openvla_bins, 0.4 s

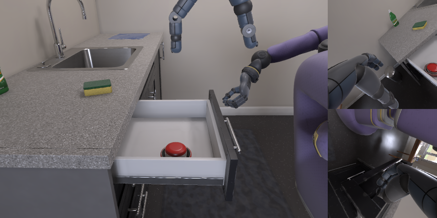R 243 -35 870, -82 42 38, 6 73 -68, 4, tips 17 32 104, 26 52 105, 7 52 105. L 69 -95 311, 4 89 45, 100 -1 -7, 83, tips 17 11 104, 26 -92 107, 7 -92 107. Camera 453, -4 -89 -45

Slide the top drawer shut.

119 134 136 129 129 131 41 128 128 128 128 128 128 128 128 128 128 128 128 128 128 128 255 128 128 128 128 128 128 128 128 128
